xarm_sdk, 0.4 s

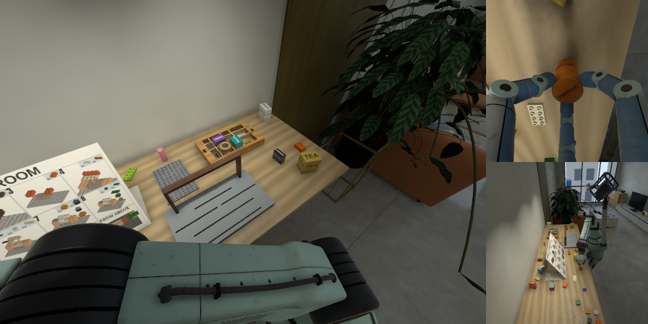R 264 587 1010, -1 0 -100, -84 55 0, 33, tips 0 -24 146, 22 13 147, -22 12 146. Base. Head -36 49. Camera 35 164 1529, 53 -39 -75, -59 -80 0
arm.set_servo_cartesian([263.8, 587.3, 1009.7, 179.8, -0.2, -123.4])
arm.set_gripper_position(199)
arm.move_thumb(0.0, -24.1, 146.4)
arm.move_index(21.7, 12.5, 146.5)
arm.move_middle(-21.5, 12.1, 146.1)
base.move(0.0, 0.0, 0.0)
head.move(-36.5, 48.7)

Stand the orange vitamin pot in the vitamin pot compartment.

arm.set_servo_cartesian([266.4, 580.7, 1056.4, 179.8, -0.2, -123.4])
arm.set_gripper_position(109)
arm.move_thumb(0.0, -17.1, 143.4)
arm.move_index(12.4, 6.5, 142.4)
arm.move_middle(-12.5, 7.1, 143.1)
head.move(-36.4, 48.7)
